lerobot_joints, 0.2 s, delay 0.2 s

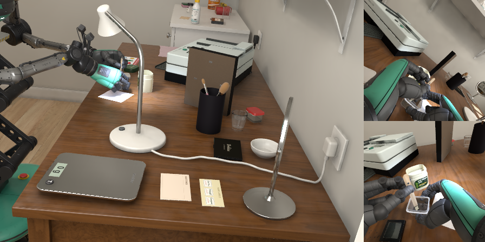R joints 27 25 -52 105 -1 -47 96, 509 46 19, 21 68 -70, 96 -28 2, 32, tips 15 21 124, 24 67 125, 7 68 125, -10 43 56, -22 42 51. L joints -4 23 -22 114 -37 -12 134, 507 68 90, 55 -82 -16, -84 -54 -7, 0, tips 16 -42 124, 24 -55 126, 6 -53 125, -11 -43 56, -22 -42 51. Torso joints 220. Base. Camera 737 -1382 529, 1 91 -41, 100 3 9
{"right_j1.pos": 27.5, "right_j2.pos": 25.1, "right_j3.pos": -52.2, "right_j4.pos": 105.3, "right_j5.pos": -1.1, "right_j6.pos": -47.2, "right_j7.pos": 96.3, "right_grip.pos": 33, "right_thumb_x.pos": 15.2, "right_thumb_y.pos": 20.9, "right_thumb_z.pos": 124.4, "right_index_x.pos": 23.9, "right_index_y.pos": 67.4, "right_index_z.pos": 125.2, "right_middle_x.pos": 6.7, "right_middle_y.pos": 68.3, "right_middle_z.pos": 124.7, "right_ring_x.pos": -10.0, "right_ring_y.pos": 42.9, "right_ring_z.pos": 55.5, "right_little_x.pos": -21.9, "right_little_y.pos": 41.8, "right_little_z.pos": 50.9, "left_j1.pos": -4.1, "left_j2.pos": 22.8, "left_j3.pos": -22.4, "left_j4.pos": 113.7, "left_j5.pos": -37.4, "left_j6.pos": -11.7, "left_j7.pos": 134.2, "left_grip.pos": 0, "left_thumb_x.pos": 15.6, "left_thumb_y.pos": -41.9, "left_thumb_z.pos": 124.3, "left_index_x.pos": 24.3, "left_index_y.pos": -54.5, "left_index_z.pos": 125.7, "left_middle_x.pos": 6.5, "left_middle_y.pos": -53.0, "left_middle_z.pos": 125.0, "left_ring_x.pos": -10.6, "left_ring_y.pos": -42.9, "left_ring_z.pos": 56.2, "left_little_x.pos": -22.0, "left_little_y.pos": -41.7, "left_little_z.pos": 50.6, "t1.pos": 220.2, "forward.pos": 0.0, "left.pos": 0.0, "turn_left.pos": 0.0}

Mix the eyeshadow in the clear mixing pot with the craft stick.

{"right_j1.pos": 27.5, "right_j2.pos": 25.1, "right_j3.pos": -52.2, "right_j4.pos": 105.4, "right_j5.pos": -1.1, "right_j6.pos": -47.2, "right_j7.pos": 96.3, "right_grip.pos": 18, "right_thumb_x.pos": 16.2, "right_thumb_y.pos": 42.0, "right_thumb_z.pos": 119.3, "right_index_x.pos": 22.7, "right_index_y.pos": 57.8, "right_index_z.pos": 122.5, "right_middle_x.pos": 6.2, "right_middle_y.pos": 58.7, "right_middle_z.pos": 121.4, "right_ring_x.pos": -10.2, "right_ring_y.pos": 42.3, "right_ring_z.pos": 56.1, "right_little_x.pos": -21.5, "right_little_y.pos": 41.8, "right_little_z.pos": 50.9, "left_j1.pos": -5.2, "left_j2.pos": 18.8, "left_j3.pos": -20.1, "left_j4.pos": 111.8, "left_j5.pos": -39.6, "left_j6.pos": -7.2, "left_j7.pos": 134.0, "left_grip.pos": 0, "left_thumb_x.pos": 14.3, "left_thumb_y.pos": -59.0, "left_thumb_z.pos": 117.3, "left_index_x.pos": 21.2, "left_index_y.pos": -45.0, "left_index_z.pos": 122.1, "left_middle_x.pos": 5.8, "left_middle_y.pos": -46.2, "left_middle_z.pos": 121.7, "left_ring_x.pos": -10.8, "left_ring_y.pos": -43.2, "left_ring_z.pos": 56.1, "left_little_x.pos": -21.7, "left_little_y.pos": -41.7, "left_little_z.pos": 50.6, "t1.pos": 220.1, "forward.pos": 0.0, "left.pos": 0.0, "turn_left.pos": 0.0}
